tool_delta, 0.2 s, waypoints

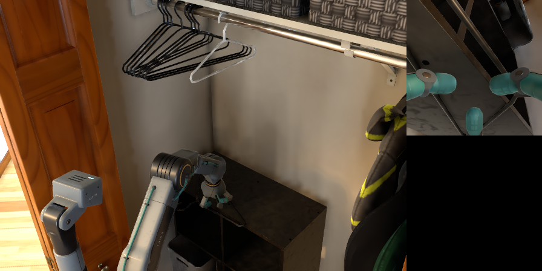R -18 1217 1406, 0 94 35, -97 -9 24, 37, tips 0 -28 133, 22 13 133, -22 13 133. Camera 2158, -3 54 84, 100 5 0

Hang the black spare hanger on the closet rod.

R517516513490500499491t500504500i496497499m505497499
